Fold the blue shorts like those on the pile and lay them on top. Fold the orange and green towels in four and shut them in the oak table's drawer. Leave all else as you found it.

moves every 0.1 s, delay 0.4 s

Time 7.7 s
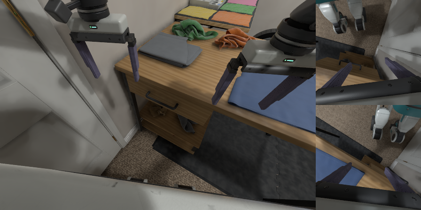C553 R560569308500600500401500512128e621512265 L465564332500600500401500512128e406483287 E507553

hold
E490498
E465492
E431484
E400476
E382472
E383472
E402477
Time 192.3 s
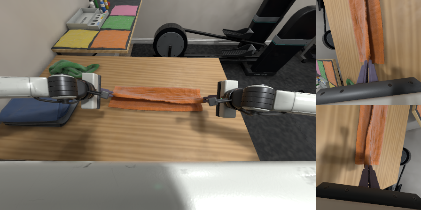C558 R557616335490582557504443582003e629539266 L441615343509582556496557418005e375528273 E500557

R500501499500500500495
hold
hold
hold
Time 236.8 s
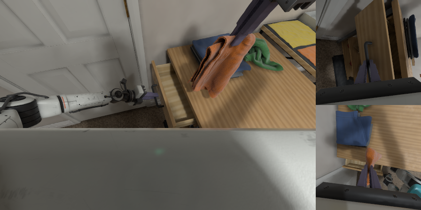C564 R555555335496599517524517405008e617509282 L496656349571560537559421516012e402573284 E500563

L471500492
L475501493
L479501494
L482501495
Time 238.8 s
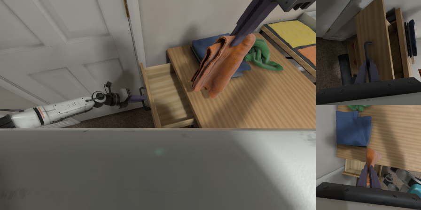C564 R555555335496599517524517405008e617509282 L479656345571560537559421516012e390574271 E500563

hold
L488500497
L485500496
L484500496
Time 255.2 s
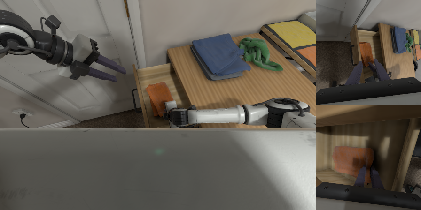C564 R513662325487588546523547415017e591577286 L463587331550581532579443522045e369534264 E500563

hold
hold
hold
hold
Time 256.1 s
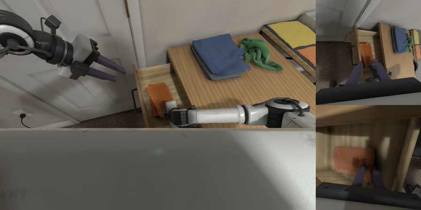C564 R513662324487588545523547415025e591577285 L463587331550581532579443522045e369534264 E500563

R503474489493500498500
R503473492493500498500
R502472493494500498503
R501471496496500499500
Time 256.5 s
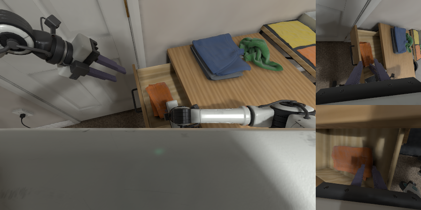C564 R514655318489592538524540411029e594577284 L463587331550581532579442522045e369534264 E500563

R500470499497500499500e501487510
R500471499497500499500e500486511
R500471499498500499503
R500471500498500500500
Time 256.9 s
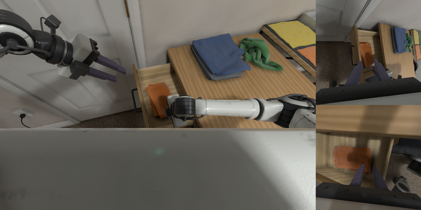C564 R515644315491595531525532409032e595574286 L463587331550581532579442522045e369534264 E500563

R500471500498500500500
R500471500498500499500
R500471500498500499500
R500475499
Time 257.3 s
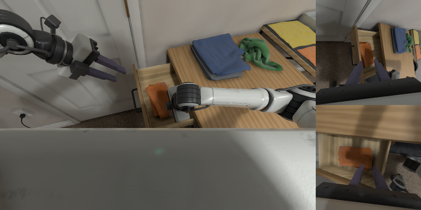C564 R515631315492596528525529408035e596568290 L463587331550581532579442522045e369534264 E500563

R500480499499500499503
R500485500
R500490500499501500500e499492504
R500495500
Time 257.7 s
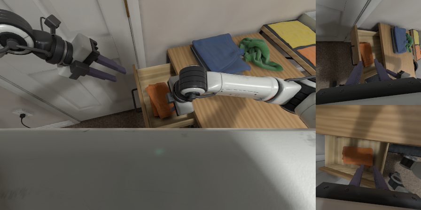C564 R516617315493597525526526407035e595562294 L463587331550581532579442522045e369534264 E500563

hold
hold
hold
hold
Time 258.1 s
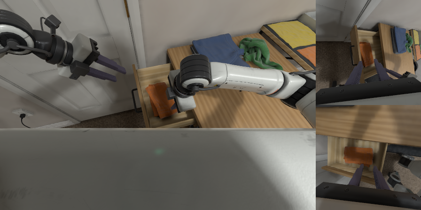C564 R515612315493597524525525406038e594560296 L463587331550581532579442522045e369534264 E500563

B500500498
B500500493
B500500485
B500500476
R501500500 L501500500 B500500468
B500500461
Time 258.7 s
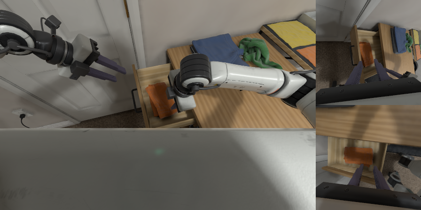C564 R515613315493597524525525406038e594560296 L463588331550581532579442522045e369534264 E500563

B500500454
L501500500500501500500 B500500447
R501500500 B500500441
B500500436
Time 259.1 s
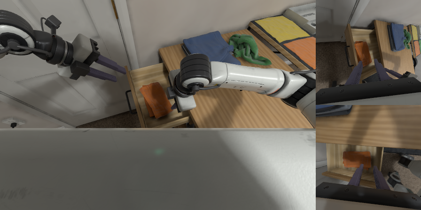C564 R516613315493597524525525406038e594560296 L463588331550581532579442522045e369534264 E500563

B500500431
B500500427
B500500423
B500500421
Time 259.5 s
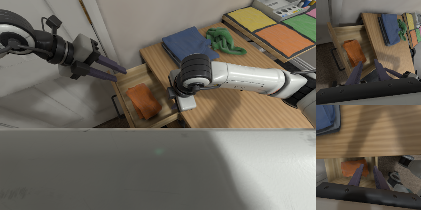C564 R516613315493597524525525406038e592560298 L463588331550581531579442521045e368534261 E500563

B500500419
B500500418
B500500417
B500500417
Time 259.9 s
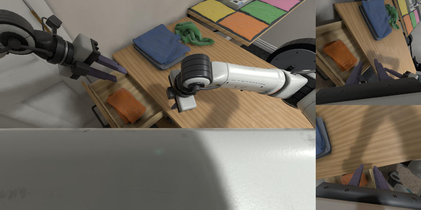C564 R516613315493597524525525406038e594560295 L463588331550581531579443521045e369534265 E500563

B500500419
B500500422
B500500424
B500500428
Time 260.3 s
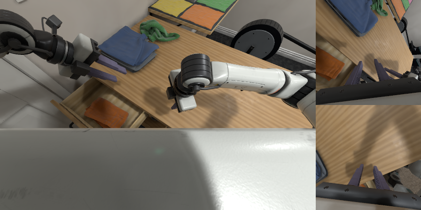C564 R516613315493597524525525406038e592560298 L463588331550581531579443521045e368534260 E500563

B500500432
B500500438
B500500443
B500500449
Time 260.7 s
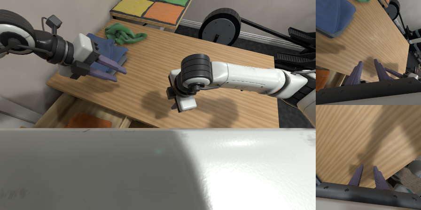C564 R516613315493597524525525406038e594560296 L463588331550581531579443521045e369534265 E500563

B500500456
B500500464
R499500500 L499500500 B500500471
B500500479
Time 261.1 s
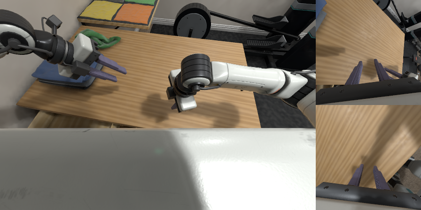C564 R516613315493597524525525406038e594560296 L463588331550581531579443521045e369534265 E500563

B500500487
L499500500 B501500495
B510500499
B524500500
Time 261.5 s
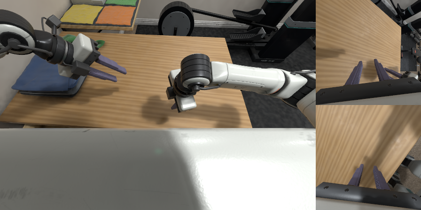C564 R516613315493597524525525406038e594560296 L463588331550581531579443521045e369534263 E500563

B536500499
B538500499
B529500499
R499499499
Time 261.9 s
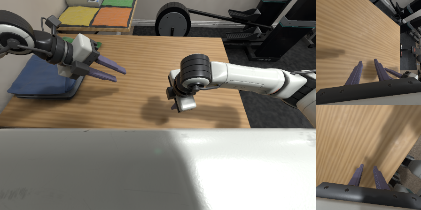C563 R516612315493597524525525406038e594560297 L463587332550580532579442521045e369534265 E500563

hold
L500498497501499500500
hold
hold
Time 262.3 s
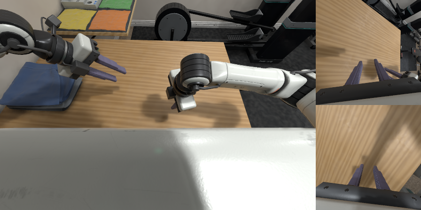C564 R516613314493597523525524406038e594560294 L463588331550581531579443521045e369534263 E500563

hold
hold
L495500506501501502500
L488500513503502504503
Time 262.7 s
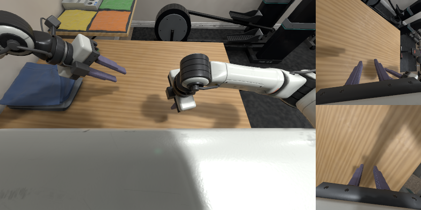C564 R515613315493597524525525406038e594560296 L463588331550580532579442521045e369534264 E500563

L482500520505504506500
L476501525506505508505
L472502530507506509500
L470503533508506510500
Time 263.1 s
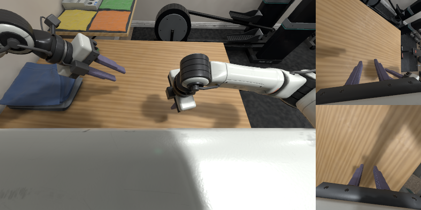C564 R515613315493597524525525406038e594560296 L461588333549581533580444520045e369534264 E500563

L468503534509506511500
L469503535509506511505
L470503535509507511500
L469504536509507511500
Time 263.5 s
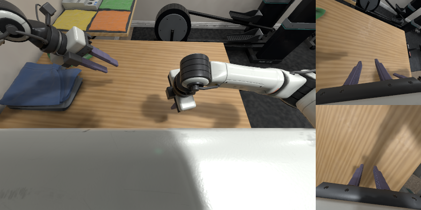C564 R515613315493597524525525406038e594560296 L450588345542583537588452508050e370534265 E500563

L469505536509506512500
L471505536509506511504e505499509
L472506536508504509500
L472507536508501507500
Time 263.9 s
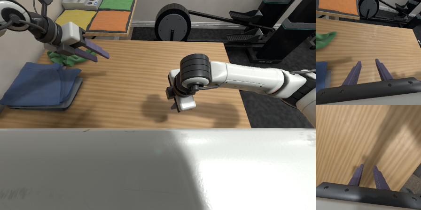C564 R515613315493597524525525406038e594560296 L437590360532584544594467493055e371534268 E500563

L473512535508500505500
L473515535508499504500
L475518534508499504500
L476520533507499504504
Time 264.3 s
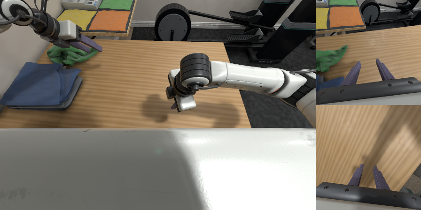C564 R515612315493597524525525406038e594560296 L424592375523582552597483483059e374534273 E500563

L478523533507499504500
L479524531507499504500
L482521527506498503500
L486517522505498502500
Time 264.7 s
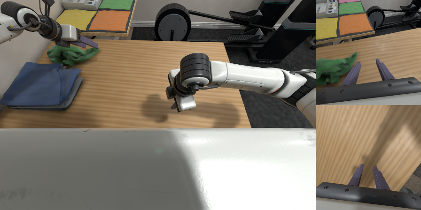C564 R515612315493597524525525406038e594560296 L413599390518578560598491482059e377538277 E500563

L490513516504499502500
L493510510503500501500
L497505505
L499501502
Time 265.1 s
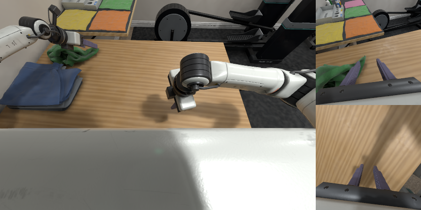C564 R515612315493597524525525406038e594560296 L404608403513573567598498483063e384544284 E500563

hold
hold
L499502504500498501500
L498505508500496501496
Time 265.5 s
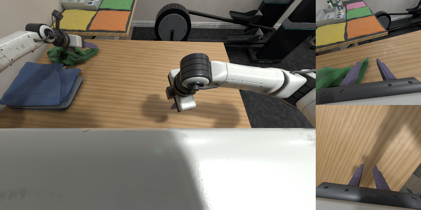C564 R515612315493597524525525406038e594560296 L402612407512571570599500483063e388547287 E500563

L497509512500495500500
L496512514500493500492
L497515514500492500500
L498516512500493500500
L498518510500496500500
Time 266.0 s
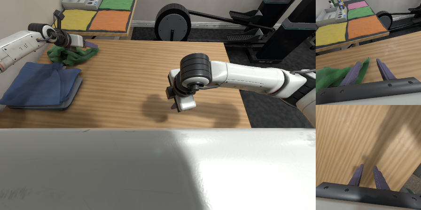C564 R515612315493597524525525406038e594560296 L401612409510571570599500486063e389548288 E500563

L499518508
L500515505
L500512502
L499507501
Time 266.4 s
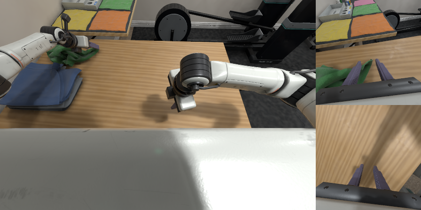C564 R515612315493597524525525406038e594560296 L400619415503571570600500496055e401552295 E500563

hold
hold
L500504499500500500492
hold
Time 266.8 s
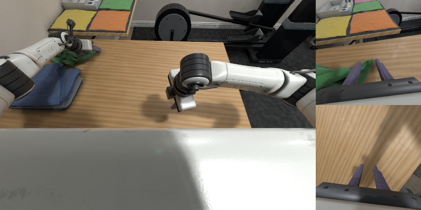C564 R515612315493597524525525406038e594560296 L400625417502571571600500497055e408555298 E500563

hold
hold
hold
hold
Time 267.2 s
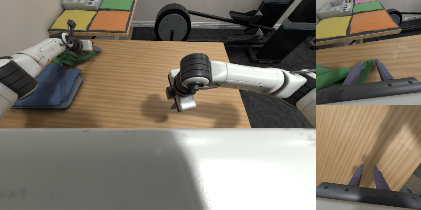C564 R515612315493597524525525406038e594560296 L399625417502570571600501497055e407555298 E500563

L501503498499500499493
hold
hold
L502504499499500499490
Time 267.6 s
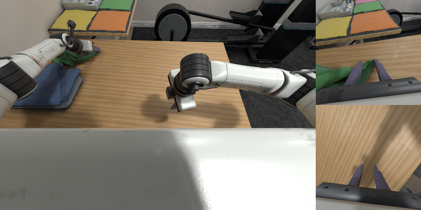C564 R515612315493597524525525406038e594560296 L399625417501570572600501497047e407555298 E500563

L502504499499500499490
L502504499499500500503
hold
hold
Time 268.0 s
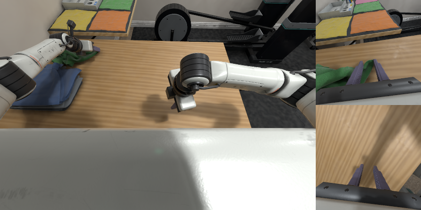C564 R515612315493597524525525406038e594560296 L399625417501570572600501497032e407555298 E500563

hold
L501503498499501499490
L501503498499501499490
L501504499499500499490
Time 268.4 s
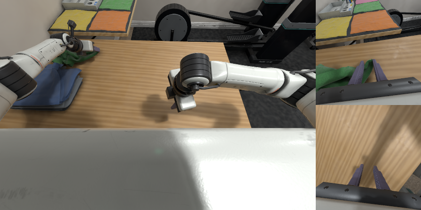C564 R515612315493597524525525406038e594560296 L399625417501570572600501498034e407555298 E500563

hold
L502504499499500500503
hold
hold
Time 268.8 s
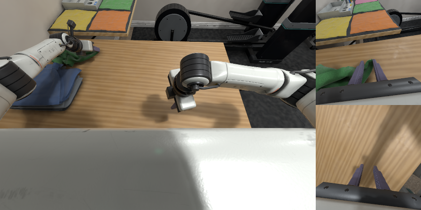C564 R515612315493597524525525406038e594560296 L399625417502570571600500497027e407555298 E500563

hold
L501503498499500499490
L501503498499500499490
L500504499499501500490
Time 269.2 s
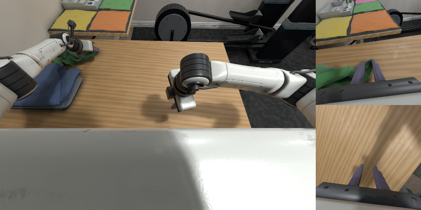C564 R515612315493597524525525406038e594560296 L399625417501570571600501498027e407555298 E500563

hold
hold
hold
L502504498499500499493
hold
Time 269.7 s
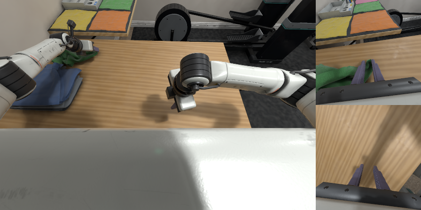C564 R515612315493597524525525406038e594560296 L399625417501570571600501497018e407555298 E500563

hold
hold
L501504499499500500493
L501504499499500500493
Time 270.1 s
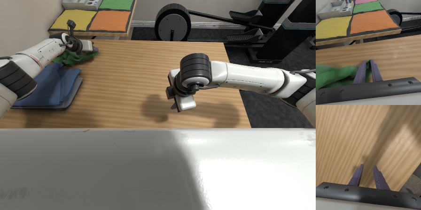C564 R515612315493597524525525406038e594560296 L399625417502570571600500497019e407555298 E500563

hold
hold
hold
hold
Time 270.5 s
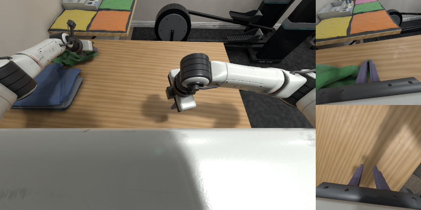C564 R515612315493597524525525406038e594560296 L399625417502570572600500497009e407555298 E500563

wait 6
R502497501500497499500 L501501498
R505494502500494499500 L503498498
R507491503500491498500 L504493499500500500500
R510488504499488497500 L506488499501500499500
R511486504499485497500 L506485499
R512486505500484497500 L508484499501500500500
R512486505500483497500 L509482499502500500500
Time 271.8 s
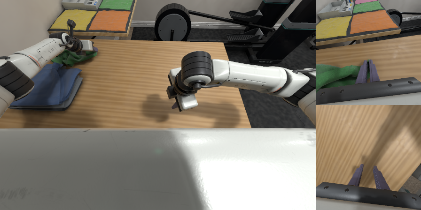C564 R517611315493597523529524408038e595559296 L400624417502570571600500497009e406554297 E500563

R512486505499483497500 L509482499
R512488505499483496500 L509482499501500500500
R511489505500484496500 L510481499502500500500e491487498
R510490505501484498500 L511482499
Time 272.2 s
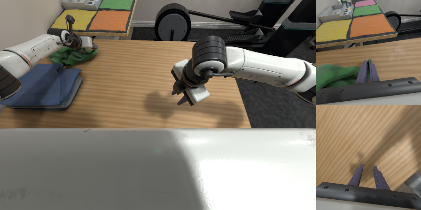C564 R521605317493597521549522416038e600553295 L403618416502569572600500497009e400551295 E500563

R509490506501483499500 L512481499502501500500
R509492506502483500500 L513481499502501500500
R508492506503483501500 L512481499502501499500
R507492506503483501500 L515480499502501499500
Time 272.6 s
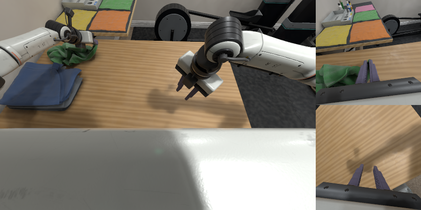C564 R527599319492598519572518433038e605547294 L407610416502567574600500497009e395545294 E500563

R507493507503484501500 L516479499503501500500
R507494507503484501500 L516480499503501500500
R507494507503483502500 L516479499502501500500
R506494506503483502500 L517478498502502500500
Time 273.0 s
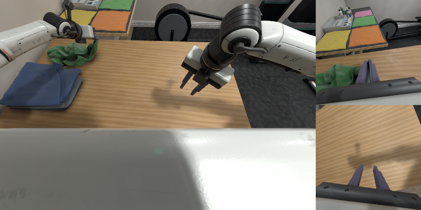C564 R530596322488597519585520452038e610545291 L412603415503565576600500496009e393543293 E500563

R506494506503483501500 L518478498502502500500
R506494506503483501500 L517479498502501500500
R506494507503483501503 L518477499503501500500
R507495507503483501500 L518477498
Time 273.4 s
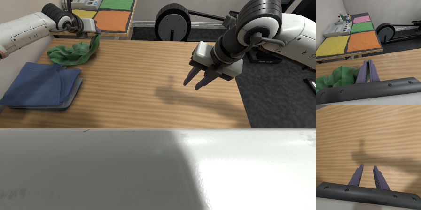C564 R533593324481596519594524475038e615544286 L419593415504562578600500495009e392540292 E500563

R506495506503484501500 L518476497502501499500
R507495506504484501500e506496493 L519475497502502499500
R507495507506484501500e507495492 L519475496502501500500
R506494507507484500500 L521473495502501500500e501488501
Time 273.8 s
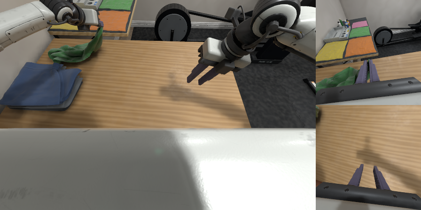C564 R536591327474595518597526501038e619542282 L427584414505559580600500493008e391538292 E500563

R506494507508485500500 L522472493502501500500
R506494508508485500500 L521471491502501500500
R506495508508485500500 L522472490502502500500
R506495507508486500500 L522470490
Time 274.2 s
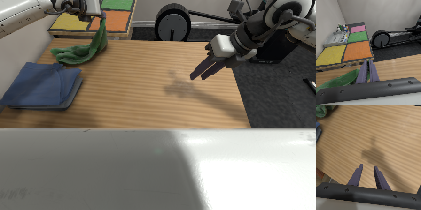C564 R539588331468593517592526529041e622540279 L436571412507557582600500491008e392533293 E500563

R506496506508486500500 L521471489501501500500
R505496507507486500500 L520470488502501499500
R505496507507486500503 L519471488502501499500
R505496507508485500500 L519470487502502500500e503485501
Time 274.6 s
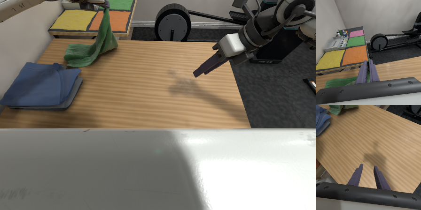C564 R541586334464591521583521552041e625540275 L445559409509554584599500489008e393529294 E500563

R505497506508485500504 L519470486502502500500
R505497507508486502500 L517470485502501500500
R505497507508486503500 L515470485501501500500
R505497506508487505500 L514469484501501500500
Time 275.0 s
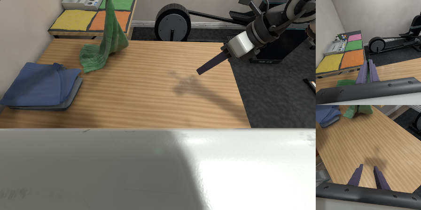C564 R544584337459588522569514571041e626540272 L454546403510552585599500488008e394523294 E500563

R504497506508487507500 L514469483502501500500
R504497507508488507500 L513471481
R504497507509488507503 L512471480501501500500
R504497506508488507500 L512471479502501500500e502483497
